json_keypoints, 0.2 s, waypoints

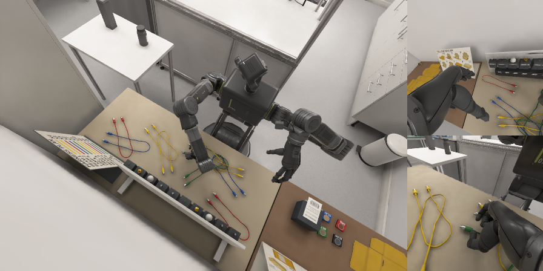R 462 -136 28, 16 -51 -85, -96 -30 0, 15, tips 17 25 106, 17 67 107, 6 44 74, -10 40 66, -21 39 60. L 448 249 388, 16 -23 -96, -82 -57 0, 96, tips 15 12 123, 21 -106 124, 4 -106 125, -13 -107 122, -28 -104 102. Base. Camera 820 72 1105, -42 -16 -89, -51 85 9
{"right": {"points": [443.4, -74.8, 129.7, 479.0, -130.6, 28.0, 445.3, -141.0, 28.1], "thumb": [16.8, 25.2, 105.9], "index": [17.2, 67.3, 107.5], "middle": [6.2, 43.7, 74.3], "ring": [-9.8, 40.3, 66.3], "little": [-20.8, 39.1, 59.7]}, "left": {"points": [429.4, 276.4, 503.3, 400.8, 215.8, 388.0, 495.8, 282.4, 387.9], "thumb": [15.0, 12.0, 123.1], "index": [21.1, -105.6, 124.2], "middle": [4.0, -106.2, 125.3], "ring": [-12.5, -106.9, 121.5], "little": [-28.1, -104.4, 102.2]}, "base": [0.0, 0.0, 0.000]}

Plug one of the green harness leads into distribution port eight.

{"right": {"points": [449.3, -85.4, 107.4, 485.0, -141.0, 5.7, 451.1, -151.5, 5.8], "thumb": [16.6, 24.6, 106.1], "index": [16.8, 67.8, 107.5], "middle": [6.1, 43.9, 74.6], "ring": [-9.9, 40.2, 65.9], "little": [-21.1, 38.9, 59.9]}, "left": {"points": [429.4, 276.1, 503.3, 400.9, 215.7, 388.0, 495.9, 282.3, 388.0]}}
